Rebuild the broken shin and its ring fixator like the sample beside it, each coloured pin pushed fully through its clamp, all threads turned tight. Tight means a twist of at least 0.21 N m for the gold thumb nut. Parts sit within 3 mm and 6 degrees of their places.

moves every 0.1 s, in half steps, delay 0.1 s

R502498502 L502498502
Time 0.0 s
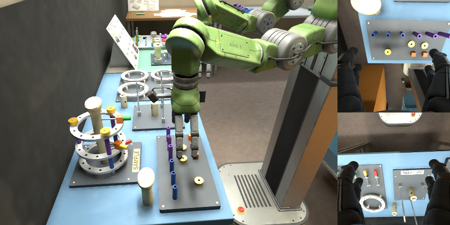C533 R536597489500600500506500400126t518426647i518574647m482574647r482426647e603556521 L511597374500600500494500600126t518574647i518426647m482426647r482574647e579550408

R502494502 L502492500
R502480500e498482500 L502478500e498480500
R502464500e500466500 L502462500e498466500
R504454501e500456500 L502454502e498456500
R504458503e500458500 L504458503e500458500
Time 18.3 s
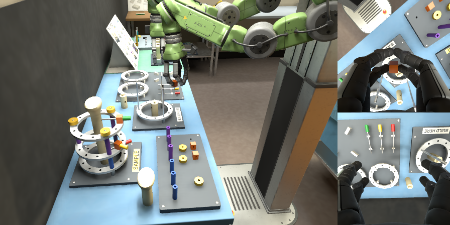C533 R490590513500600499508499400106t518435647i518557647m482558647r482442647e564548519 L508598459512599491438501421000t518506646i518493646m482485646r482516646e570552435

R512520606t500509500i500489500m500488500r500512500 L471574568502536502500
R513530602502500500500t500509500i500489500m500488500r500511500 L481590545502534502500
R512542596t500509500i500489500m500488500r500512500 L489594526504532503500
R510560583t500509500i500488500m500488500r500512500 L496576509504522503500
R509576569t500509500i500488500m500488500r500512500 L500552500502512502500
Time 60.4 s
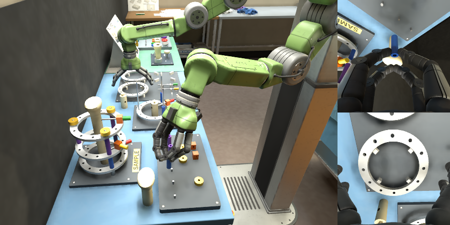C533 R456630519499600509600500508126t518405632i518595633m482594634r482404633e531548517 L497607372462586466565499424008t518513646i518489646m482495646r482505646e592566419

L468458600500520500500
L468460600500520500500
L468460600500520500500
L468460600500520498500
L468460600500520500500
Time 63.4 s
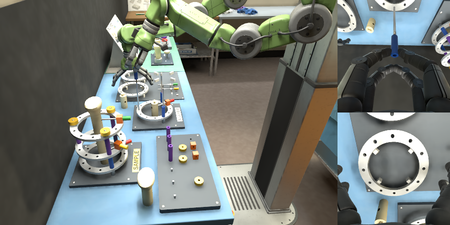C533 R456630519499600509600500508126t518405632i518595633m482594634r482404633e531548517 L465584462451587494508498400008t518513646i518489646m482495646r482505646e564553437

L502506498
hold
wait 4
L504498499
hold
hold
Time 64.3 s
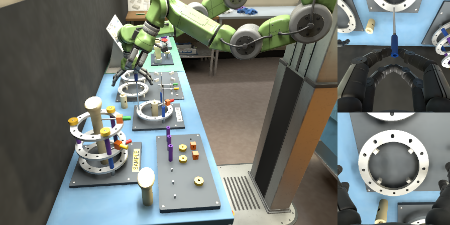C533 R456630519499600508600500508126t518405632i518595633m482594634r482404633e531548517 L466585462451587494508498400008t518513646i518489646m482495646r482505646e565553437

L502498498
hold
L502502498
L502514498
L502532498
L502554498t500488495i499518492
L502568498
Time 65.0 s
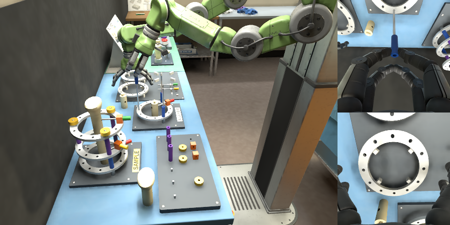C533 R456630519499600508600500508126t518405632i518595633m482594634r482404633e531548517 L466591462451587494508498400008t518513646i518489646m482495646r482505646e566555436

L502576498
L502576498
L502576498
L502574498
L502560498
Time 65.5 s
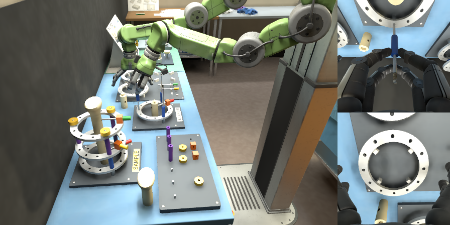C533 R456630519499600508600500508126t518405632i518595633m482594634r482404633e531548517 L465612462451587494509498400008t518513646i518490646m482495646r482505646e568560436

L502544498
L502530498
L502522498
L502512498
hold
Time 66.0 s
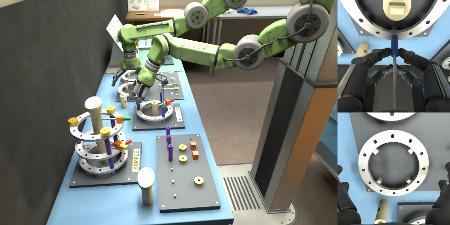C533 R456630519499600508600500508126t518405632i518595633m482594634r482404633e531548517 L466620462451587494509498400008t518513646i518490646m482495646r482505646e568561435

hold
R502512498 Lt500490496i499513494m500515493r500485493
R503526496 L502496498t500497499i500505498m500505498r500495498
R503532496 Lt500501500i500499500m500499500r500501500
R500528498t500503502i500497502m500497502r500503501 Lt500501500i500499500m500499500r500501500
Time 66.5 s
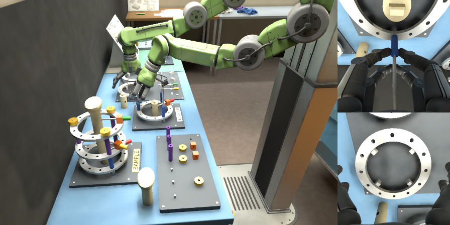C533 R456635519500600509600500508126t518405632i518595633m482594634r482404633e529547517 L466620462451587494508498400010t518514646i518488646m482494647r482507647e568561435

R502518498t500508507i500491506m500491506r500508506 Lt500502500i500499500m500498500r500502500
R504508501t500512509i500488508m500488509r500512508 Lt500502500i500498500r500502500
R504502499500502502500t500511508i500489507m500489508r500512508 Lt500506500i500495500m500493500r500507500
Rt500512508i500488508m500488508r500512508 Li500493500m500489500r500511500
Ri500494504m500498500r500506503 Lt500503500i500495500m500489500
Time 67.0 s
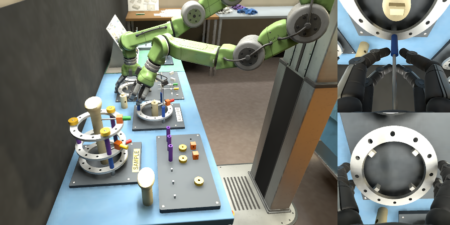C533 R455638519499600508600500507126t518417642i518584641m482584641r482416641e528547517 L466619462451587494508498400020t518520646i518484646m482488647r482513647e568561435

Rt500501500i500494502m500490504r500506503 Lt500499500
R504498501t500511503i500479507m500474509r500521507 L500498500
R504484501t500521505i500463509m500458510r500536509e496494501 L500484500t500499500e498506502
R502466498500504500500t500525507i500460509m500455510r500542509e506496499 L502464500
R503442496500516500500t500525507m500457509e513502498 L502436498
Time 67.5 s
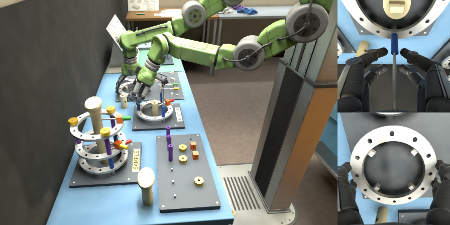C533 R455635519499600508600500506126t519418642i518581642m482581642r482418642e529547517 L465616462451587494508498400022t518519646i518481646m482481647r482519647e568562435

R505428495500530500500e513500498 L504414499
R508420489500536500500 L504394499e487482506
R511422484500538500500 L507394495t500503500i500497500m500498500r500503500
R514426478500540500500 L523412478500500492500
R516426472500540500500 L541436455501500484500m500498500
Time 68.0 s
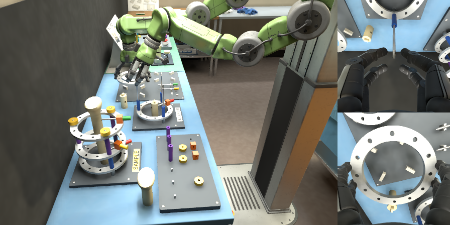C533 R457616516501600508597501475126t519419642i518581642m482581642r482418642e534547516 L467592461452588495508498400026t518521646i518479646m482479647r482521647e567557435

R519430463500540498500 L559466436502500480500
R525434456500538498500 L570492424502500478500
R528440450500538498500 L575510419501500476500
R531446445500540500500 L575516421501500476500
R534454441500540500500 L574518423503500476500
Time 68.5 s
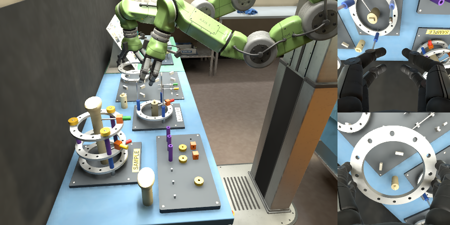C533 R463601505504600507582501443126t519419642i518581642m482581642r482418642e537543512 L485590443469595496507499400028t518522646i518478646m482478647r482522647e575557428

R534462439498540500500 L578520425503500476500
R535468437498538498500 L580522426500500478500
R537470436498538498500 L581524428500500478500
R537474434500540498500 L580528432502500478500
R537478434500540500500t499525507i501462508 L580534434502500480500
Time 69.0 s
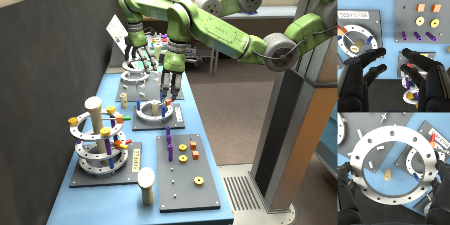C533 R472593489506600505558501418126t519419642i518581642m482581642r482418642e542539506 L505596424487599499507500400028t518522646i518478646m482478647r482522647e587557422

R537480434500538500500 L579546440500500480500
R539480434498538500500 L574554445500500480500
R539484434498540500500 L566568452500500480500
R537490434498540500500 L557578460500500480500
R535502437498538498500e512482478 L542588472501500482500
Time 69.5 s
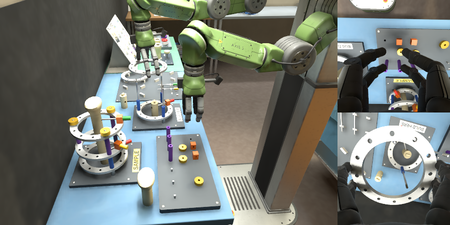C533 R482589471507600503525501403126t519419642i518581642m482581642r482418642e548535501 L523611411505600500507500400028t518522646i518478646m482478647r482522647e596560421

R531514443500534498500t499526507m501458509r501541509e512488482 L528588483501500484500
R521526465500524500500i501463508m501458509r501541509 L514572492500500488500
R511528488500512500500 L504546499
R504516501498504500500 L502520502
R502504502 L504506503
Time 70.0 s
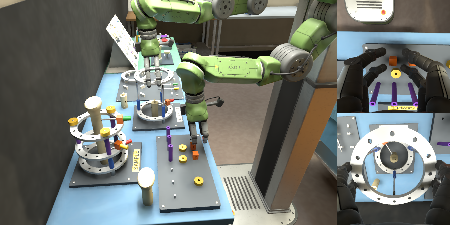C533 R486595463508600501507501400126t519419642i518581642m482581642r482418642e550535498 L527627408514599501507500400028t518522646i518478646m482478647r482522647e595565421

hold
hold
hold
hold
hold
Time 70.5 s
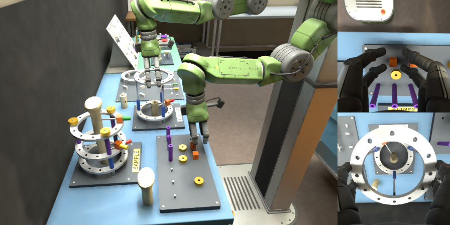C533 R486595463508600501507500400126t519419642i518581642m482581642r482418642e550535498 L527627408513599501507500400028t518522646i518478646m482478647r482522647e595565421

L501498504
L501498504
R504498503
hold
Rt499527508i501463509m501458509r501541509
R502500500
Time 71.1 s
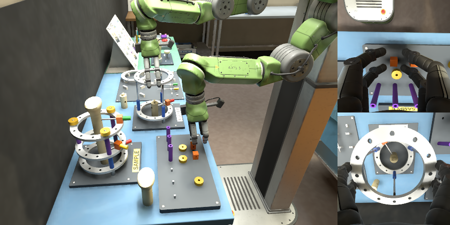C533 R486595463508600501507500400126t519419642i518581642m482581642r482418642e550536499 L527627409513599501507500400028t518522646i518478646m482478647r482522647e595565421

R500502500500500502500
R500504500
R502506500
R502508502i501464509m501458509r501540509
R502508502
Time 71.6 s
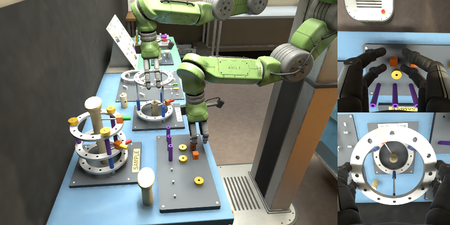C533 R486596463507600501507500400126t519419642i518581642m482581642r482418642e550537499 L527627409513599501507500400028t518522646i518478646m482478647r482522647e595565421

R502506502
hold
hold
hold
R502510500
R502526500
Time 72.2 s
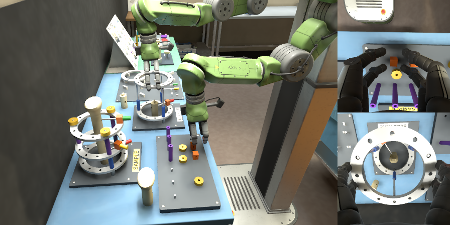C533 R486598463507600501507500400126t519419642i518581642m482581642r482418642e550537499 L527627409513599501507500400028t518522646i518478646m482478647r482522647e595565421

R502546500
R502558502
R504566503498500502500
R504562503
R504550503
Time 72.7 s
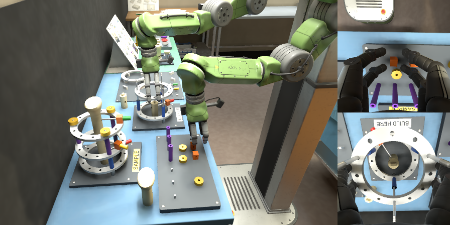C533 R486613463507600500507500400126t519419642i518581642m482581642r482418642e550544499 L527627409513599501507500400028t518522646i518478646m482478647r482522647e595565421

R502534500i501464509m501458509r501540509
R502524500t499528508i501464509m501458509r501540509
R502518500i501464509m501458509r501540509
Ri501465509m501458509r501540509
Ri501465509m501458509r501540509
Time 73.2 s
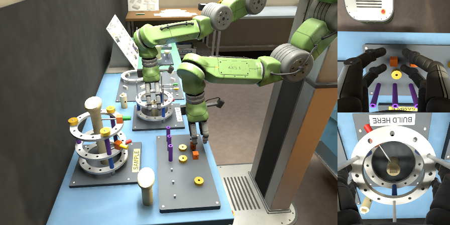C533 R486620463507600500507500400126t519419642i518581642m482581642r482419642e549546498 L527627409513599501507500400028t518522646i518478646m482478647r482522647e595565421

Ri501465509m501458509r501540509
Ri501465509m501458509r501540509
R502500500500500500500t499521507i501474508m501469509r501530509 L502500500
Rt500507503i500491504m500490504r500510504 L502510500498500498500
R502498500t500499500i500501500m500501500r500499500 L502522500
Rt500499499i500501499m500501499r500499499 L502526500
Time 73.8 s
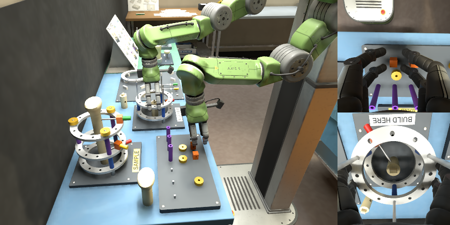C533 R486620463507600500507500400126t519417641i518582641m482582642r482417641e549546498 L527629409514599501507500400028t518522646i518478646m482478647r482522647e594565421

Rt500499499i500501499m500501499r500499499 L502526500t500498500i500502500m500503499r500496499
Rt500498498i500502498m500501498r500499498 L502518500t500496500i500504500m500506499r500494499
Rt500493495i500506496m500505496r500495496 L502508502t500496500m500505500r500495500
Rt500491493i500510493m500509493r500490493 L502502502t500496500i500504500m500504500r500496500
Rt500494496i500507495m500507496r500492495 Lt500496500i500504500m500504500r500496500
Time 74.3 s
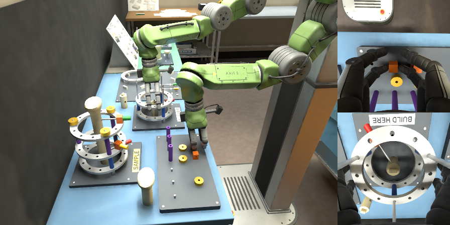C533 R486620463507600500507500400126t519411636i518588637m482587637r482412637e549546498 L527634409514599501507500400020t518518646i518482646m482483646r482517647e594566421

Rt500498499i500503498m500503498r500497498 Lt500496500i500504500m500505500r500495500
Rr500501501 Lt500496500i500504500m500499500r500500501
Lt500496500i500504500m500499500r500501500
Lt500496500i500504500
R502498502 Lt500496500i500504500r500500499
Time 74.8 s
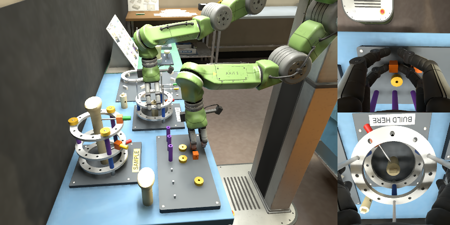C533 R486620463507600500507500400126t519409635i518591635m482590636r482409636e549546498 L527634409514599501507500400008t518512646i518487646m482483647r482517647e594566421

Lt500496500i500504500
Lt500496500i500504500
R502500502 Lt500496500i500504500
Lt500496500i500505500
Lt501500500i500501500m500502500r500498500
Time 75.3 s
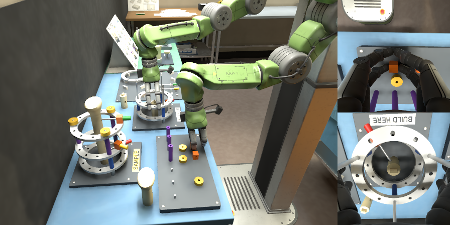C533 R486620463507600500507500400126t519409635i518591635m482590636r482409636e549546498 L527634409514599501507500400000t518506647i518492647m482483647r482517647e594566421

Lt500495497i500508496m500510497r500491497
Lt500495497i500508496
Lt500491496i500513494m500514495r500486495
Lt500497499i500504498m500505498r500495498
hold
Lm500505498
Lt500498499
R504490503 L502490500
R504476503 L502474500i500504499
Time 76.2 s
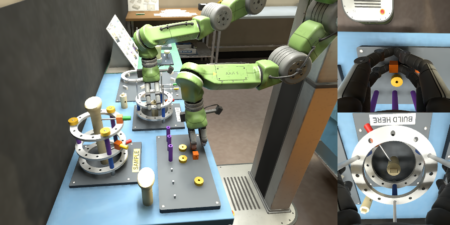C533 R486620463507600500507500400126t519409635i518591635m482590636r482409636e549546498 L527633409514599501507500400000t518506646i518493646m482485647r482515646e594566421

R502452502 L502446502500492500500
R502424500 L501418504500480500500
R502402500 L498398508500470500500i500504498
R504396501 L497390516500466498500
R490402508500500500500t500506504i500495504m500496503r500506504 L491392527500464498500
